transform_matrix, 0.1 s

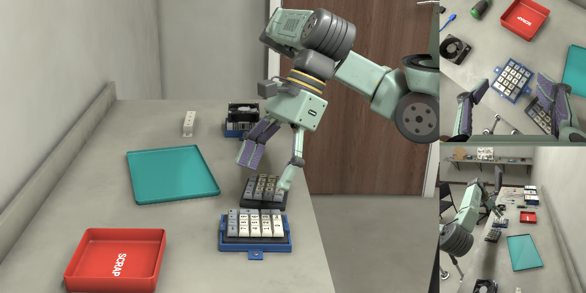R 536 288 119, 36 33 -87, 67 -74 0, 90. Base. Camera 467 1071 498, 17 -91 -39, -98 -18 -1
matrix: 0.643 0.674 0.364 0.536 0.588 -0.738 0.330 0.288 0.491 0.001 -0.871 0.119; gripper: 0.090
base: 0.000 0.000 0.000

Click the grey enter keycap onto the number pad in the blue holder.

matrix: 0.636 0.679 0.367 0.534 0.588 -0.734 0.338 0.288 0.499 0.001 -0.867 0.120
